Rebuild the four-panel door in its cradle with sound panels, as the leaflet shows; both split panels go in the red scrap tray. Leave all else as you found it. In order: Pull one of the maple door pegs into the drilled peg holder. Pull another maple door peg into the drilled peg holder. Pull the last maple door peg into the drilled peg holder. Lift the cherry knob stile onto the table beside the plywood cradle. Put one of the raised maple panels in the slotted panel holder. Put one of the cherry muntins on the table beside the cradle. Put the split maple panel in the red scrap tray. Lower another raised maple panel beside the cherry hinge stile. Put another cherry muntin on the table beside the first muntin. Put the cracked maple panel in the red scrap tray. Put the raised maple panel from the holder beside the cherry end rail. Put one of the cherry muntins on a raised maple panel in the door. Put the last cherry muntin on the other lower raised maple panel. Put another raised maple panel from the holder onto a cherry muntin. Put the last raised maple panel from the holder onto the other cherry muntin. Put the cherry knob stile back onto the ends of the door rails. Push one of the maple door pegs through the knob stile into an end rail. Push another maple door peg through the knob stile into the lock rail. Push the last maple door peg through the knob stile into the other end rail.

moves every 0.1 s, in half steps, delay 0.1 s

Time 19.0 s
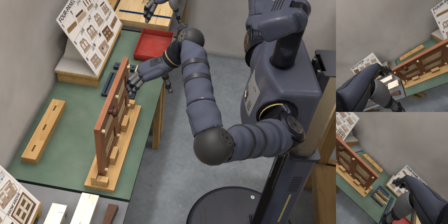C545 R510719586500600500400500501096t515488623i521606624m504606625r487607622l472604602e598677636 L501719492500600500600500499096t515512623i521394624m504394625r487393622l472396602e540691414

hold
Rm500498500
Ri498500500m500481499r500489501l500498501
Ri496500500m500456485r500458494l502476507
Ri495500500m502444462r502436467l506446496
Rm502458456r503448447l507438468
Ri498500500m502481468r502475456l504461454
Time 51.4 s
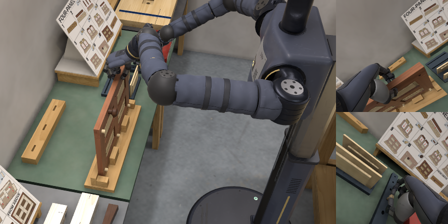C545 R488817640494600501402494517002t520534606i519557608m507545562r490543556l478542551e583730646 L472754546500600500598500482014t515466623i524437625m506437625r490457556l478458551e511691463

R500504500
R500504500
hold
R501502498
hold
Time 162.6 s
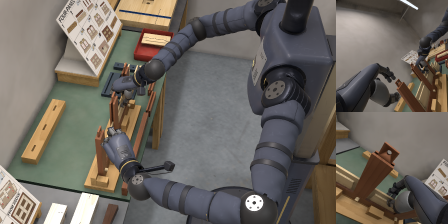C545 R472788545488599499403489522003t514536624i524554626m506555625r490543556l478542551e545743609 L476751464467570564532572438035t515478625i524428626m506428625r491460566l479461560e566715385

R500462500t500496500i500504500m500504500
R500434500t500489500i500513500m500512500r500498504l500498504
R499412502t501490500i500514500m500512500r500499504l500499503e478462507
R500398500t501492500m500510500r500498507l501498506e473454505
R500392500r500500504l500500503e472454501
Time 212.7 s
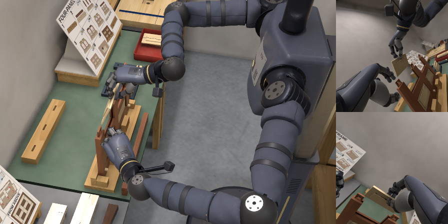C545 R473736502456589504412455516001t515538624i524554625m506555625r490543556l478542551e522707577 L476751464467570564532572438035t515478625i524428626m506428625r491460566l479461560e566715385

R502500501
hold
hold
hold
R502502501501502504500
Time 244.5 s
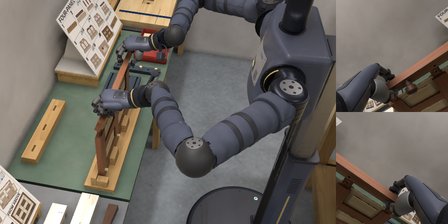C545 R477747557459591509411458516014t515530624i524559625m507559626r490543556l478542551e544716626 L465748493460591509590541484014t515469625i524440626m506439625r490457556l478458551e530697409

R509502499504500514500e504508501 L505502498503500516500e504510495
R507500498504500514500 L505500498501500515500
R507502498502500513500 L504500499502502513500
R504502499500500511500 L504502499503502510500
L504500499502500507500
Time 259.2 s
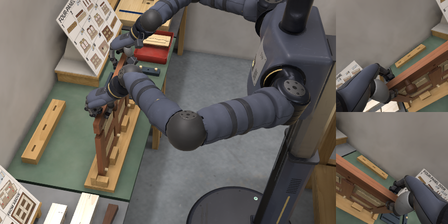C545 R473748558501600501402501518014t515530625i524559625m507559626r490543556l478542551e539707623 L462749494501600501598500482014t515469625i524440625m507439625r490457556l478458551e524684419

R506482500501500509500 L506484500501500509500
R507492498502500513500 L507490498502500511500
R507498498503500516500 L505496498502500513500
R506502500504500514500 L505500498501500515500
R506502500502500513500 L506502500503500516500
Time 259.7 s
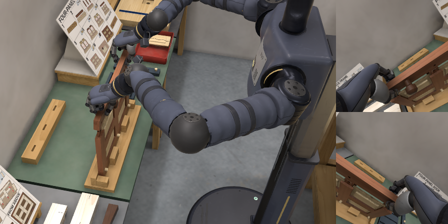C545 R475746558490599503402489518014t515530625i524559625m507559626r490543556l478542551e540708625 L463746494489599503598511482014t515469625i524440625m507439625r490457556l478458551e526684416

R506500500501500515500 L506500500504500514500
R506500500503500516500 L507498498502500513500e505504493
R509500499503500516500 L507498498501500515500
R509500499502500513500 L507500498503500516500
R507502498502500513500 L507502498504500514500
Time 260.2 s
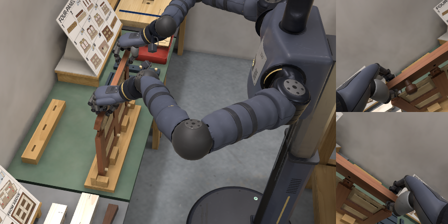C545 R476746557476597505405475517014t515530625i524559625m507559626r490543556l478542551e542710626 L464746494475597505595525483014t515469625i524440625m507439625r490457556l478458551e527687413

R507502498503500516500 L507500498502500513500
R506502500503500516500 L507500498501500515500
R506500500501500515500 L506500500501500515500
R506500500502500513500 L506500500502500513500
R506502500502500513500t500517495i498494498e501502503 L507500498504500514500e503510492
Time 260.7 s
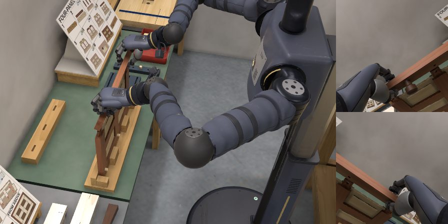C545 R477746557463593507409463517014t515530625i524559625m507559626r490543556l478542551e543712627 L465746494464593507591537483014t515469625i524440625m507439625r490457556l478458551e528690411

R507502498503500516500 L507502498503500516500
R507500498503500516500 L507500498501502515500
R507500498502500513500 L507500498501500515500
R509502499502500513500 L507500498502500513500
R506502500502500513500 L506500500502500513500
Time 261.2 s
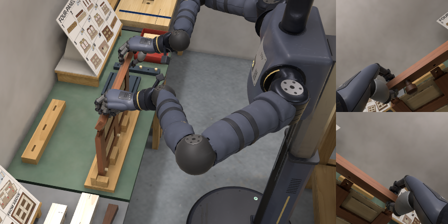C545 R478747557450586509415449516014t515530624i523560625m506559626r490543556l478542551e544715627 L466746493450586509585551484014t515469625i524440625m507439625r490457556l478458551e529695409

R504500499500500511500 L504500499502500511500
hold
R502500501501500503500
L502498501
Lt501485496m499505498
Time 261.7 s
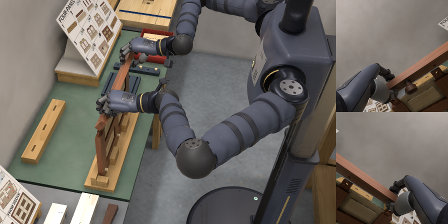C545 R479747557445583510418444515014t515530624i523560625m506559626r490543556l478542551e545716628 L467746493446583510582555485014t515469625i524440625m507439625r490457556l478458551e530697408

hold
hold
R501502498501500498500 L503506499
R503506499 L503512499501500498500
R502508501501500498500 L503514499
R500510500 L501510498
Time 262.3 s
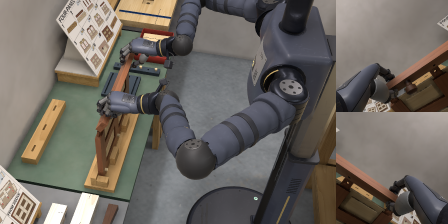C545 R479748557446584510418445515014t514530624i523560625m506559626r490543556l478542551e544716627 L467748493446584510582555485014t515469625i524440625m506440625r490457556l478458551e530698408

R500510500 L500510500
R500508500 L500510500
R497506501 L498506499e495496507
R495502502 L496502501e495492507
R492500504501500498500 L491498501501500498500e495494507
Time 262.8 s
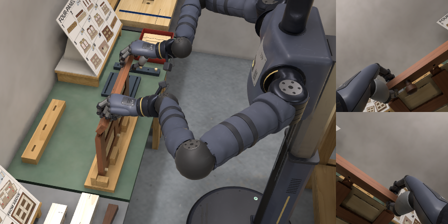C545 R478750557447584510417446515014t514530624i523560625m506559626r490543556l478542551e545718627 L467751493446584510582555485014t515469625i524440625m506440625r490457556l478458551e529699409

R489498502499500496500 L489496502499500496500e496496505
R487498502497500490500 L487498502497500490500e494490504
R486496504497500484500e498490499 L485498501497500484500e493480508
R485496506496500475500e492474499 L485496501496500475500
R486496504495500466500 L487496502495500466500
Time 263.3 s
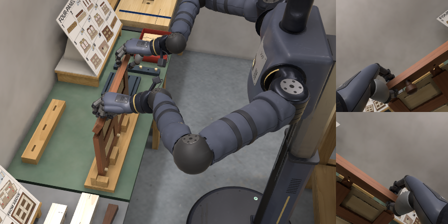C545 R475750557455589509412454516014t515530624i523560625m506559626r490543556l478542551e544716627 L463750494455589509587546484014t515469625i524440625m506440625r490457556l478458551e528696411

R486494504493500464500 L489496502493500464500
R488496504493500464500 L489498500493500464500
R490500503493500464500 L491500501493500464500
R493500502495500466500 L493500502493500466500e485468531
R496502501495500471500 L496500501495500471500
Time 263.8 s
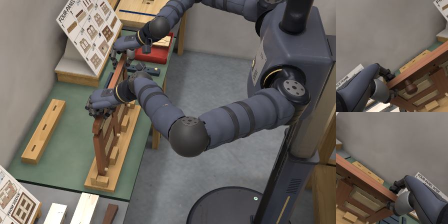C545 R473750558487599503402487517014t514530624i523560625m506559626r490543556l478542551e541709625 L461751494487599503598513483014t515469625i524440625m506439625r490457556l478458551e525686416

R500502500495500477500 L500502500497500478500
R504500499 L504502499
R506498500 L507500498
R506498500 L507498498
hold
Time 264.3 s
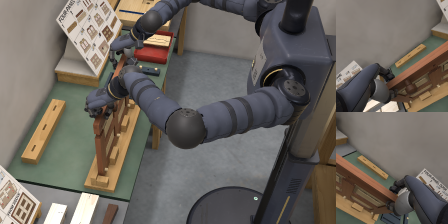C545 R474751558500600500402500518014t514530624i523560625m506559626r490543556l478542551e539708623 L462751494500600501598500482014t515469625i524440625m506439625r490457556l478458551e523683419

hold
hold
R500486500 L500484500
R502472501 L503470499
R504472499502500505500 L503472499501500504500
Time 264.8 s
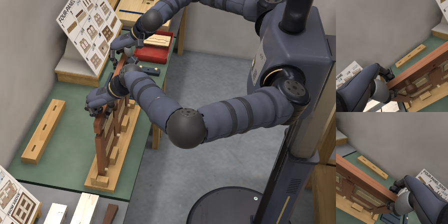C545 R474748558500600500402500518014t514530624i523560625m506559626r490543556l478542551e539707624 L462748494500600501598500482014t515469625i524440625m506439625r490457556l478458551e524682419

R506484500502500511500 L504484499500500511500
R506494500502500513500e506496508 L507494498502500513500e508496490
R506500500502500513500 L507500498503500516500
R506500500503500516500 L507500498503500516500
R506500500503500516500 L507500498503500516500
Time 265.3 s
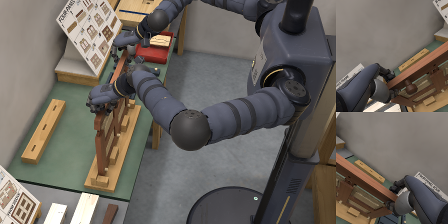C545 R475746558489599502402489517014t515531624i523560625m506559626r490543556l478542551e540706625 L463746494489599503598512483014t515469625i524440625m506439625r490457556l478458551e526682417

R507500498503500516500 L507500498501500515500
R509502499503500516500 L507502498501500515500
R509502499503500516500 L507502498503500516500
R506500500501500515500 L507500498503500516500
R506500500501500515500 L507500498503500516500
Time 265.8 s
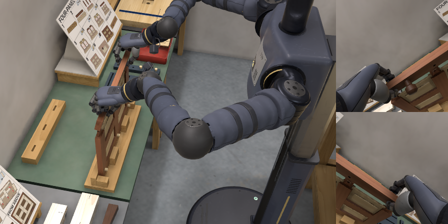C545 R476746557474596505405474517014t515530624i523560625m506559626r490543556l478542551e542709626 L464747494474596505595526483014t515469625i524440625m506439625r490457556l478458551e527685413

R507502498503500516500 L507500498503500516500e505508491
R506502500503500516500 L507500498501500515500
R507500498503500516500 L507500498501500515500
R508502501503500516500e504504501 L509502499503500516500
R509502499501500515500i499494499m500491497 L507502498503500516500
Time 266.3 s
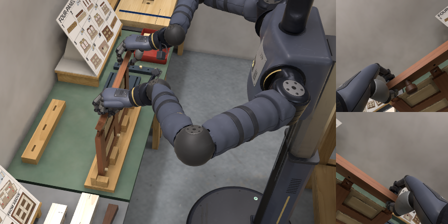C545 R477746557460591507410459516014t514530624i523560625m506559626r490543556l478542551e543712627 L466747493460591507590540484014t515469625i524440625m506440625r490457556l478458551e528689411

R506502500503500516500 L507502498503500516500
R507502498503500516500 L507500498503500516500
R507500498502500513500 L507500498502500513500
R505500498500500511500 L504500499500500511500
hold
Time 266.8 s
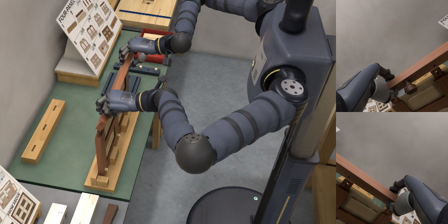C545 R478747557447584509417446515014t515531624i523560626m507560627r490543556l478542551e544715628 L467747493447584509583554485014t515469625i524440625m506439625r490457556l478458551e529694409

R502500501 L502500501501500503500
hold
hold
hold
R502502501501500503500 L502502501499500502500
R502504501 L502504501
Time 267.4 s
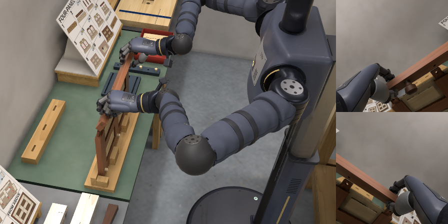C545 R478747557446583509418445515014t515531624i523560626m507560627r490543556l478542551e544715628 L467747493446583509582555486014t515469625i524440625m506439625r490457556l478458551e529695409

R502508501 L502508501501502503500
R502510501 L500510500
R500510500 L500510500
R500508500t501516495m498491495 L500508500
R497506501 L498506499
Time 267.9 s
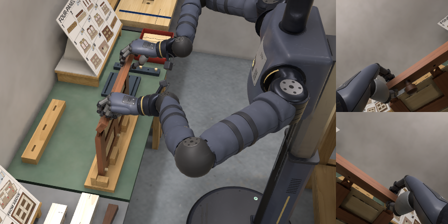C545 R478750557445583510418445515014t515531624i523560626m507559627r490543556l478542551e545717627 L467749493445583510582556485014t515469625i524440625m506439625r490457556l478458551e529697409

R495502502 L496502501
R491498501 L491500501499500497500
R489498502499500496500 L489498502499500496500
R486498504500500489500e496486501 L487496502497500490500
R486496504497500484500e494478500 L485496501495500483500
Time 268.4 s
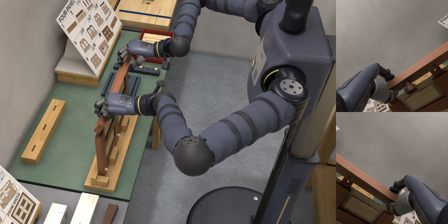C545 R476750557449585509416448515014t515531624i523560626m506559626r490543556l478542551e544715627 L464750494449585509584552485014t515469625i524440625m506440625r490457556l478458551e528696411

R486496504496500475500 L485496501496500475500e494462513
R485496506495500466500 L487496502494500468500
R486496504493500464500 L487496502493500464500
R488498504493502464500e490474492 L487496502493500464500t500485496
R490500503493502464500e489476490 L489500500493500464500
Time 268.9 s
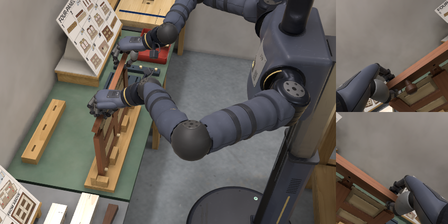C545 R473750558472596505406472517014t515531624i523560626m506559626r490543556l478542551e542711627 L462750494472596505594528483014t515469625i524440625m506439625r490457556l478458551e526688414

R491502501495500465500e486478487 L492502499495498466500
R496504501496500469500 L497504501495500471500
R499504502495500477500 L502504501495500477500
R504504501 L504504499498500489500
R506504500 L505504498
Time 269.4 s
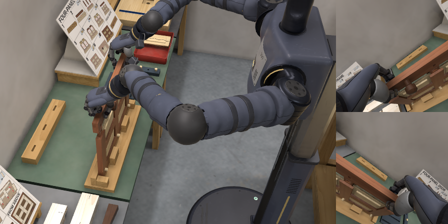C545 R473750558499600500402499518014t514531624i523560626m506559626r490543556l478542551e539706624 L462750494498600500598502483014t514469625i524440625m506439625r490457556l478458551e523681420

hold
hold
L500504500
hold
L500502500
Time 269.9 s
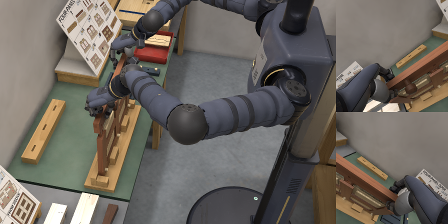C545 R474750558499600500402499518014t514531624i523560626m506559626r490543556l478542551e539706624 L462750494499600500598501482014t514469625i524440625m506439625r490457556l478458551e524681420

R500494500501500503500 L500494500501500503500
R502486501 L501486498501500504500
R504488501501500509500 L503486499501500509500
R506494500504500514500 L507494498502500513500
R509500499504500514500 L510498497503500516500
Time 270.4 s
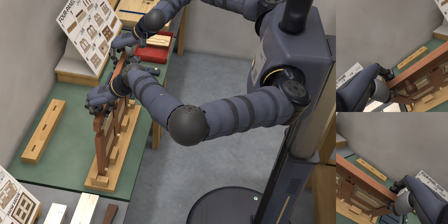C545 R474748558494600501402494517014t515531624i523560626m506559626r490543556l478542551e540706625 L462748494494600501598506483014t514469625i524440625m506439625r490457556l478458551e524680419

R509500499503500516500 L508500496503500516500
R506500500503500516500 L507500498501500515500
R506500500503502516500 L507500498501500515500
R506502500502502513500t500515495i499493497m500491497 L507500498504500514500e506506489
R509502499502500513500 L507500498504500514500
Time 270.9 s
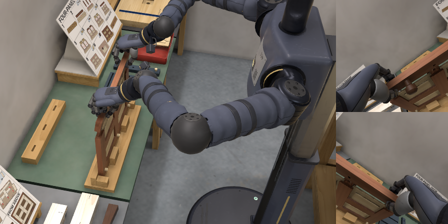C545 R475748557480598504404479517014t515531624i523560626m506559626r490543556l478542551e541708626 L464748494479598503596521483014t514469625i524440625m506439625r490457556l478458551e526683416

R509500499503500516500 L508500496503500516500
R509500499503500516500 L508502496503500516500
R507500498504500514500 L507500498501500515500
R506500500503500516500 L507500498501500515500
R506500500503500516500e503504503 L507500498503500516500
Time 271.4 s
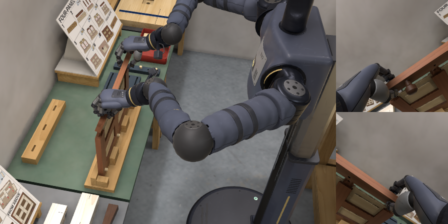C545 R477748557464593506408464516014t514530624i523559625m506559626r490543556l478542551e543711627 L465748493464593506592536484014t514469625i524440625m506439625r490457556l478458551e527687412

R508502501502500513500 L509502499503502516500
R507500498501500515500 L508502496501500515500
R507502498503500516500 L508502496502500513500
R507502498504500514500 L505500498504500514500e504514495
R507502498504500514500 L507500498503500516500
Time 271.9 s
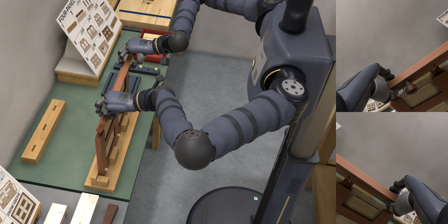C545 R478749557453588508414452516014t514530624i523559625m506559626r490543556l478542551e544713627 L467748493453588508586548485014t514469625i524440625m506439625r490457556l478458551e528691411

R507502498502500513500e502506501 L507500498502500513500
R506498500500500511500 L505500498500500511500
R504500499500500506500 L504502499502500507500
hold
L500498500
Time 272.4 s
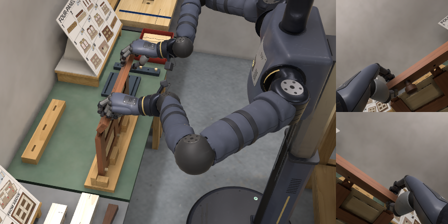C545 R479749556445583509419444515014t514530624i523559625m506559626r490543556l478542551e544715627 L468749493444583510581557486014t514469625i524440625m506439625r490457556l478458551e529695410

hold
hold
R502498501
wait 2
R499502502501500498500 L497504501499500497500
R497506503501500496500 L497508503499502496500
R497508503 L497508501
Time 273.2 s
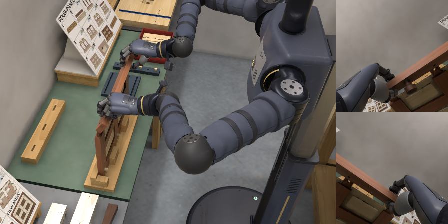C545 R479749557445583510418445515014t514530624i523559625m506559626r490543556l478542551e544715627 L467749493446583510582555486014t514469625i524440625m506439625r490457556l478458551e529695410

R500508500 L498508499
R498504499 L498506499
R496500501 L496502501
R493500502 L493498502
R490500503 L491498501
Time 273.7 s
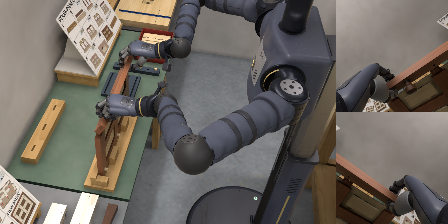C545 R477751557446584510418445515014t514530624i523559625m506559626r490543556l478542551e544715627 L466751493446584510582555485014t514469625i524440625m506439625r490457556l478458551e528696410

R490498503 L491498501
R493498502 L491500501
R493498502 L494500500
L496500501
R497500501i500495498
